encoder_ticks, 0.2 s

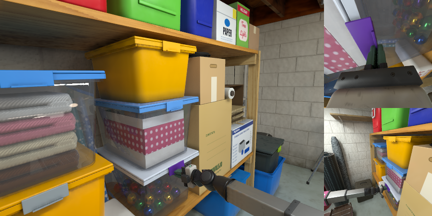R joints 7 87 153 175 49 -11 40, 980 -108 273, 98 2 -17, -17 0 -99, 4. Camera 427 523 749, 71 -69 -16, -70 -71 -4
2132,3042,153,175,2611,1920,2501,4

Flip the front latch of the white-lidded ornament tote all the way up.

2132,3058,151,174,2393,1856,2720,0
